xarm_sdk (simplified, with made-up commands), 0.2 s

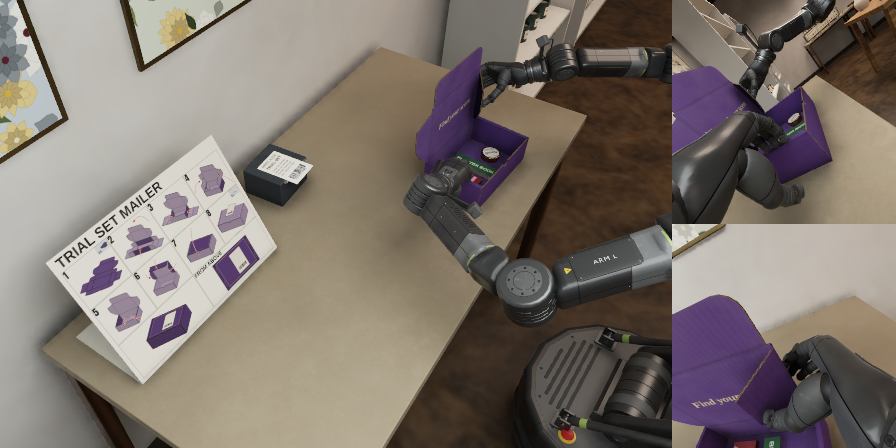R 643 -123 155, 28 82 -50, 95 -32 0, 53, tips 15 9 125, 21 76 125, 4 77 125, -12 78 121, -27 79 109. L 534 130 73, 5 -45 -89, -7 89 -45, 60, tips 15 -9 124, 21 -84 126, 4 -85 125, -13 -85 122, -27 -87 109. Base. Camera 124 1159 1089, 41 -55 -73, -80 -60 0
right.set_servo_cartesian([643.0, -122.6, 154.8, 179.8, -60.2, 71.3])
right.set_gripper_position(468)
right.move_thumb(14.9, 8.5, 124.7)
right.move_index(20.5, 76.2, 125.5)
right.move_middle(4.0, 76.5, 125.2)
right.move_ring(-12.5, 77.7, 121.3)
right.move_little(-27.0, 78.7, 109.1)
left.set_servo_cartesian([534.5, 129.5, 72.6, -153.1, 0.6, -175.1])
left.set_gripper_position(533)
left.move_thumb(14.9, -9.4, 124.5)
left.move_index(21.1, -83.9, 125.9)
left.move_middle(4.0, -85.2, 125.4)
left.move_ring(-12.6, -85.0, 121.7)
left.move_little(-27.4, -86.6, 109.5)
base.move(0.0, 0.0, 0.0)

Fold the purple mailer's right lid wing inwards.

right.set_servo_cartesian([644.6, -119.9, 154.0, 180.1, -60.2, 73.0])
right.set_gripper_position(385)
right.move_thumb(15.9, 7.9, 124.7)
right.move_index(20.5, 64.2, 125.4)
right.move_middle(4.0, 64.6, 125.2)
right.move_ring(-12.5, 65.7, 121.3)
right.move_little(-27.0, 66.7, 109.1)
left.set_servo_cartesian([533.4, 131.0, 61.9, -154.9, 0.0, -175.0])
left.set_gripper_position(397)
left.move_thumb(14.9, -9.5, 124.5)
left.move_index(21.1, -84.1, 125.9)
left.move_middle(4.0, -75.1, 124.4)
left.move_ring(-12.5, -85.2, 121.7)
left.move_little(-27.3, -86.2, 109.3)
